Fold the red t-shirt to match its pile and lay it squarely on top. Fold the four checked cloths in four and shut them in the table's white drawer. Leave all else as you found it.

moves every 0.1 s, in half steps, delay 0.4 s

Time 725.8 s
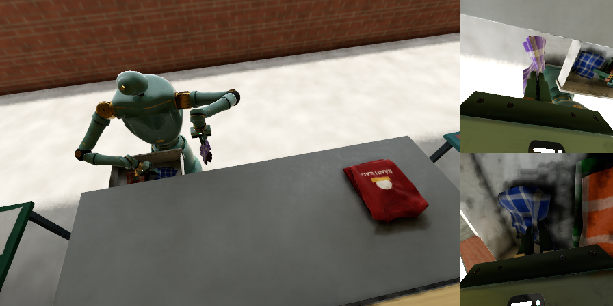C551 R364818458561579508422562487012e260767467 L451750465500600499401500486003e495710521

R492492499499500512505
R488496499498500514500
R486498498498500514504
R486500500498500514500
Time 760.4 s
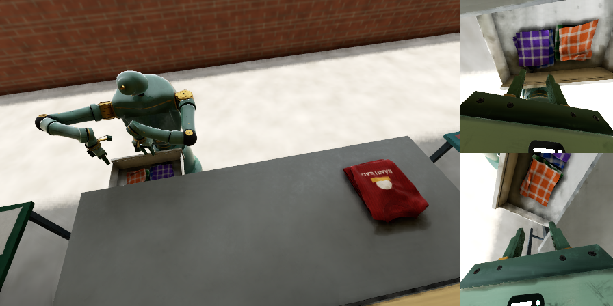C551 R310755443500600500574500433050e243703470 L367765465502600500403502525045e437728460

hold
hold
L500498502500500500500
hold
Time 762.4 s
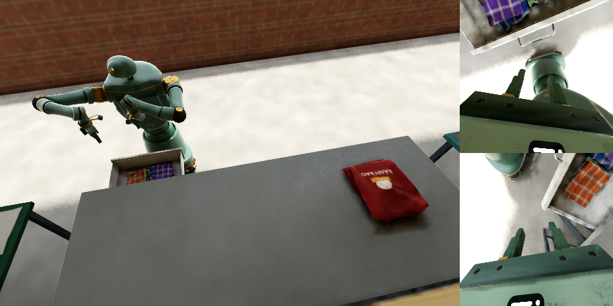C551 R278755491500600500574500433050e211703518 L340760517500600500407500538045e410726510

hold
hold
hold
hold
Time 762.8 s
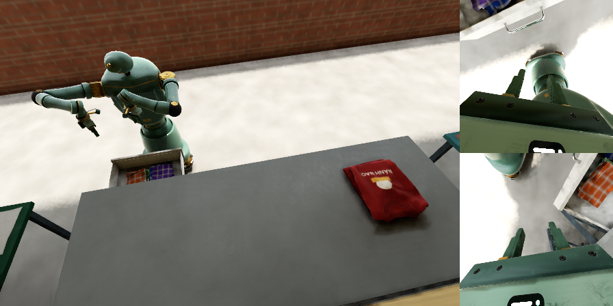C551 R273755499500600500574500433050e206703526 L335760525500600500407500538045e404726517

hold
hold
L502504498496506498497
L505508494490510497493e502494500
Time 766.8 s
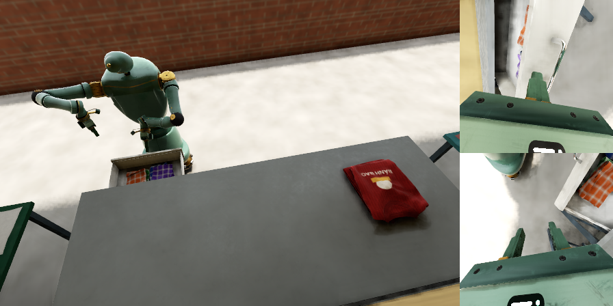C551 R273755499500600500574500433050e206703526 L342803494511556418489583555000e403750521

hold
hold
L503498494
L504498484
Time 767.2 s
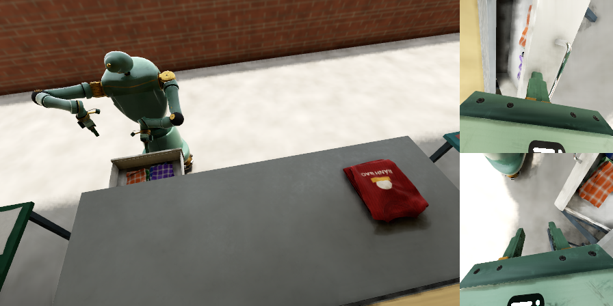C551 R273755499500600500574500433050e206703526 L343803492511555417489584554000e403749521

L505500474498500500500e500480496
L506500466e499478494
L509500461e501480494
L509500461498498500500e502484496
L508500463e502484496
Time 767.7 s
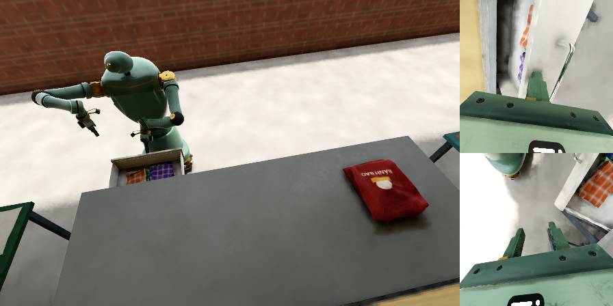C551 R273755499500600500574500433050e206703526 L343803490511555417489584554000e403747521

L508500463498500500500
L509500461
L509498461498500498500
L508498463
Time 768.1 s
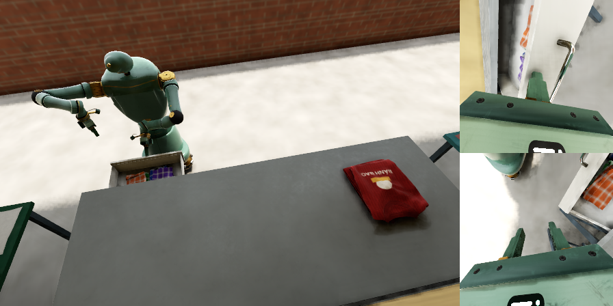C551 R273755499500600500574500433050e206702526 L344803482512554416489584553000e404743519

L508498463496500500500
L509498461e496486498
L509498461
L508498463
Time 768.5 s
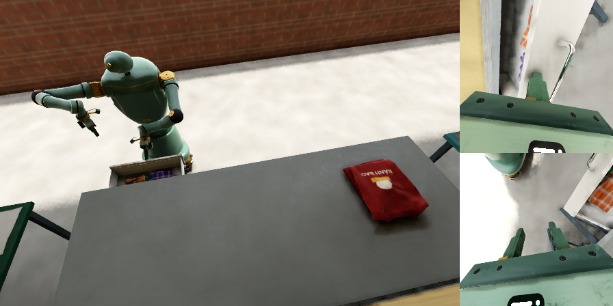C551 R273755499500600500574500433050e206703526 L346803475512553416489585552000e404741519

L508500465
L508500463
L508500463498498500500
L508498463
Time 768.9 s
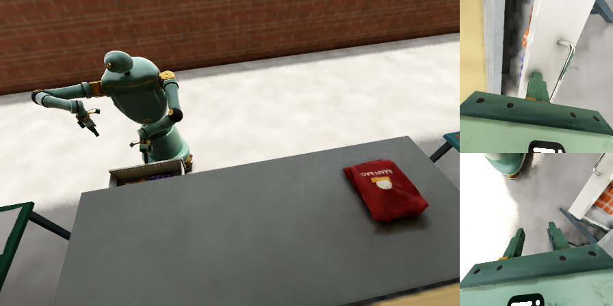C551 R273755499500600500574500433050e206702526 L347803467511552415489585551000e404738519

L508498463498500498500e491492495
L508498463e491490495
L508500463498500500500e492494497
L506500462
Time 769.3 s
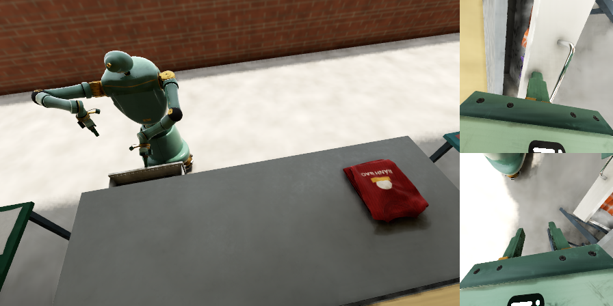C551 R273755499500600500574500433050e206702526 L349803458512551415489586550000e403738518

L506500462
L506500462
L508498465
L508498465
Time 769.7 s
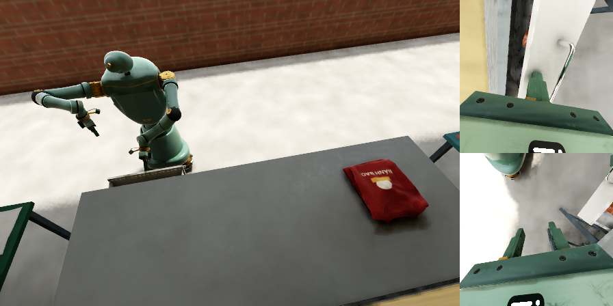C551 R273755499500600500574500433050e206702526 L350803451512551415489586550000e401736517

L508498465498500500500
L506498468
L505498478
L501498490
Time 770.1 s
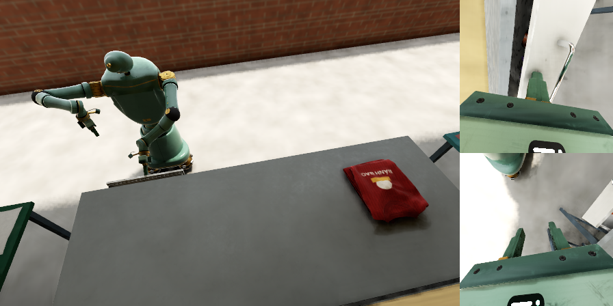C551 R273755499500600500574500433050e206703526 L351803444512551415489586550000e400736517

hold
hold
L500498498
L500498496
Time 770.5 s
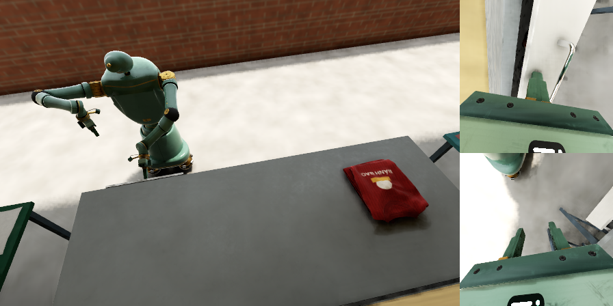C551 R273755499500600500574500433050e206703526 L352803438512550414489586549000e398737517

L501498492e492496497
L501498490
L501498490
L501498490
L501498490
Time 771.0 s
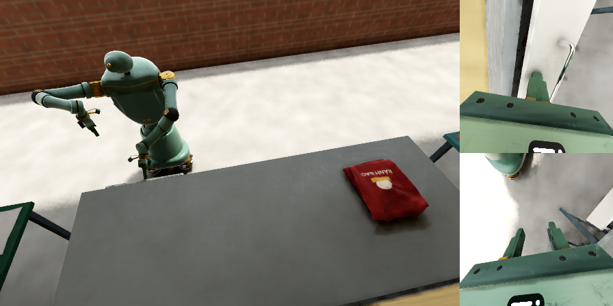C551 R273755499500600500574500433050e206703526 L353803437512550414489586549000e398736517

L501498490
L501498490
L501498490
L501498490
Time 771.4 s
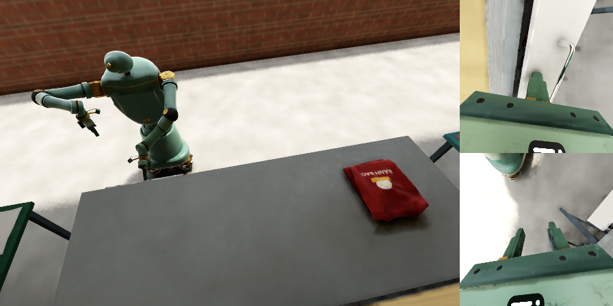C551 R273755499500600500574500433050e206703526 L353803435512550414489586549000e397736517

L501498490
L501498490
L501500490
L501500490
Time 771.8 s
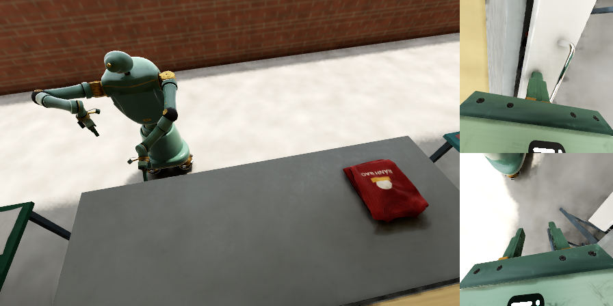C551 R273755499500600500574500433050e206703526 L353803433512550414489586549000e396737516

L501500490
L501500490
L501500492
L501500492
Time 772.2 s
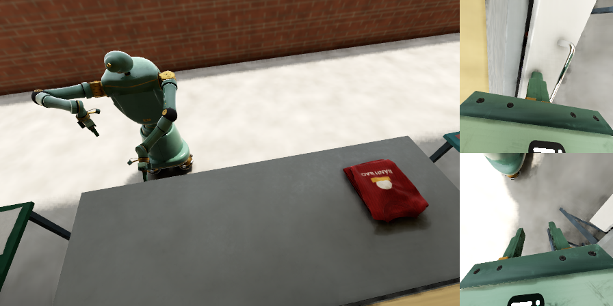C551 R273755499500600500574500433050e206703526 L354803431512550414489586549000e395737516

L501500490
L501500490
L501500490
L501500490
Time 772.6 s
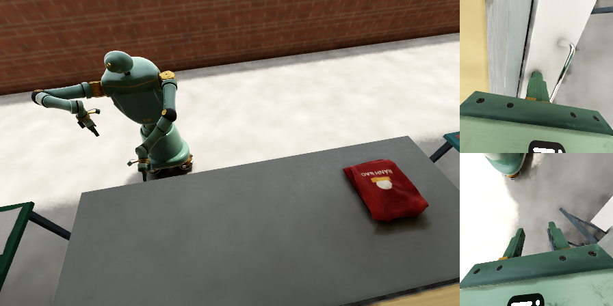C551 R273755499500600500574500433050e206703526 L354803429512550414489587549000e395737516

L501500488
L500500500500500500500
L500500500
hold
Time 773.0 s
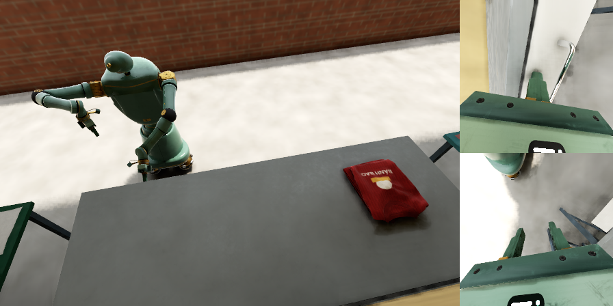C551 R273755499500600500574500433050e206703526 L354803428512550414489586549000e394738516

hold
hold
hold
R500500500500500500504 L496492514498500500510
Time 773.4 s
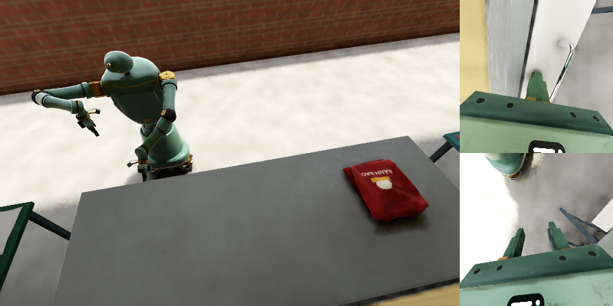C551 R273755499500600500574500433050e206703526 L354803428512550414489586549000e394738516

R500500500500500500510 L496486532
R500498502 L496474552
R500498502500500500505 L497466562502500502507
L497466558505494509500e532470504
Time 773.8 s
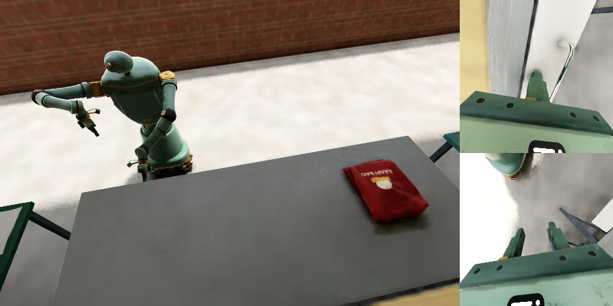C551 R273755499500600500574500433054e206703526 L354803429512550414489587549009e394738516

R500500502500500500505 L500474548508486517509
L503474541510482521500
R500498502500500500505 L509472543511480523508
L511466546513480526500
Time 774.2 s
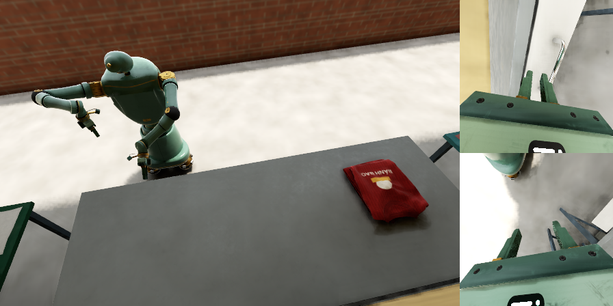C551 R273755499500600500574500433065e206703526 L353797440512551415487586550017e402733517

R502498500500500500505 L513462548513478528509
L517462548513478528500e537470512
R500500502500500500505 L518460550513480526508
L518458550513480526500
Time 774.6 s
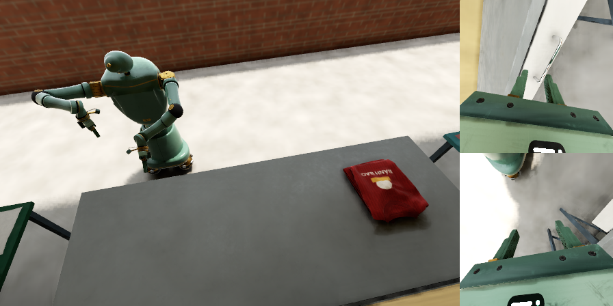C551 R273755499500600500574500433080e206703526 L355790450513561422463576553043e408729519

R500498502498500500505 L518456550513478526509
L518458550513478526500
R500498500500500500503 L517460546513478526506
L515464542511476523500
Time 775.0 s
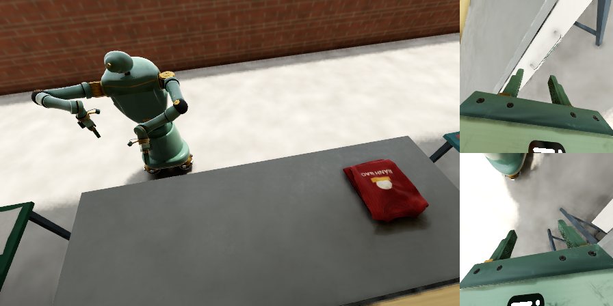C551 R273755499500600501574500433090e206703526 L358782460512570429443563553060e417723522

R500500502500500500503 L514468538512474519507
L514468536510472517500
L516468534510470517507
L516468534510470517500
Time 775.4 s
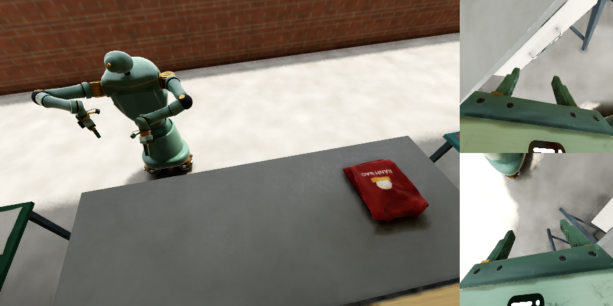C551 R273755499500600500574500433093e206703526 L362775468509576436427549548066e424717526

R500498500500500500505 L514470534512472519506
L514470534512472517500
R500498502500500500503 L516468532510470517507
L514468532510470517500
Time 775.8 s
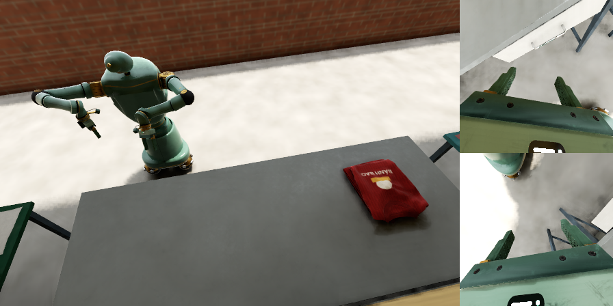C551 R273755499500600500574500433101e206703526 L365768476511583445412534533086e427711529

L516468532510472517507
L516468532510472517500
R500500500500500502505 L516468532510470517507
L514468532512472517500
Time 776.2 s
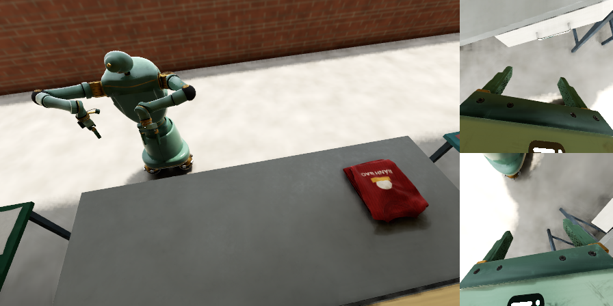C551 R273755499500600500574500433104e206703526 L368762483511588453403520515100e430705533

R500498500500500500500 L515470530510472517503
L511474523508478515500
L508482517507484511500
R500500502 L505490509
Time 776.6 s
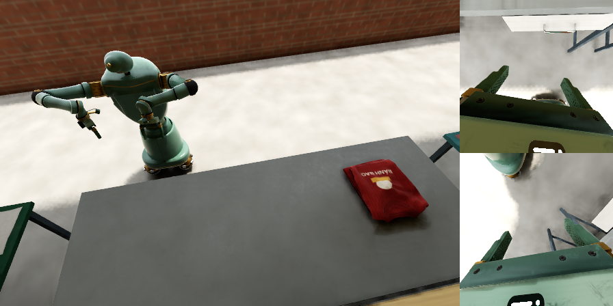C551 R273755499500600500574501433109e206703526 L371755489508592462400507496110e434700538

hold
L500498502500500500500
hold
hold
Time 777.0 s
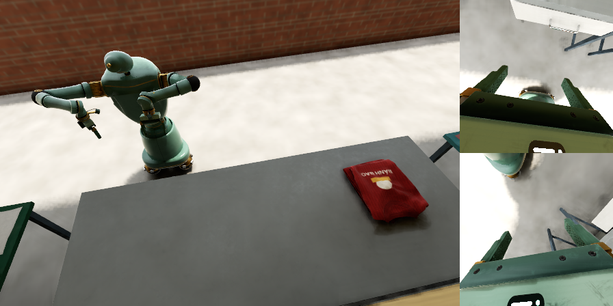C551 R273755499500600500574500433109e206703526 L373752492505594466401500487110e436697542

hold
hold
hold
hold
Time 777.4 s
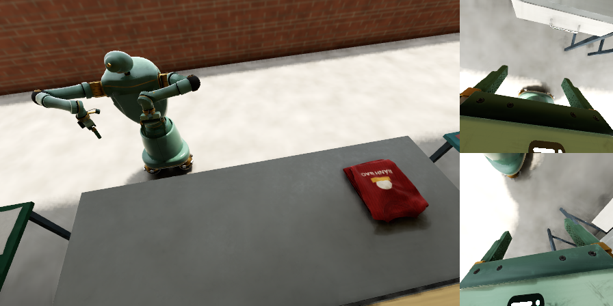C551 R273755499500600500574500433109e206703526 L373752492505594466401500487110e436697542

hold
hold
hold
hold
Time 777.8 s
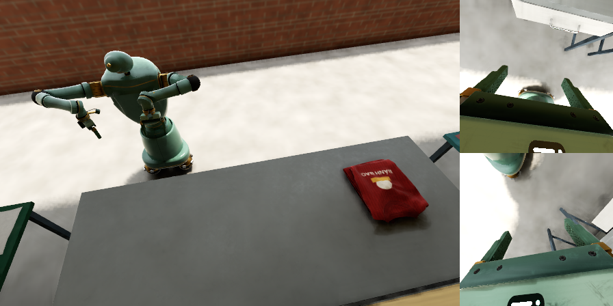C551 R273755499500600500574500433109e206703526 L373752492505594466401500487110e436697542

done
